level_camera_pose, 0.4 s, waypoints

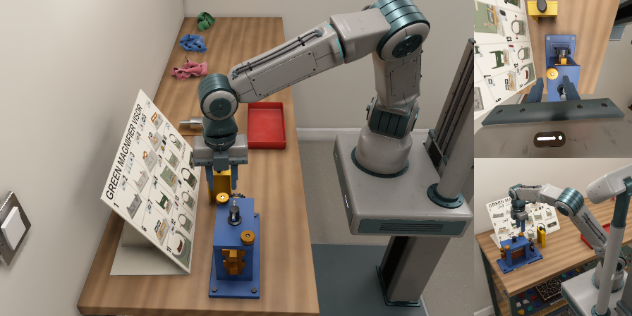R -43 615 639, 0 100 0, 100 0 5, 39. Base. Camera 1684, -1 65 76, 100 2 0
R489654410500600500600500505039 B500500500

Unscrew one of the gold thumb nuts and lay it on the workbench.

R489665410500600500600500505039
